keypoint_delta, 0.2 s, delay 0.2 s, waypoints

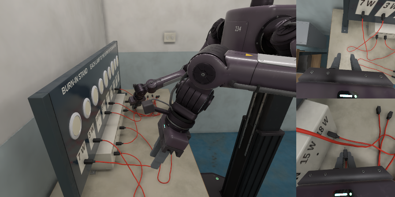R -103 568 1039, -25 84 48, 89 0 46, 12. L 18 339 325, -41 91 -1, -3 0 100, 30. Base. Camera 596, 0 43 90, 100 1 0

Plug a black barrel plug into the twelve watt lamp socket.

R569421515485499480457499477 L501500500499499500499499500 B500500500
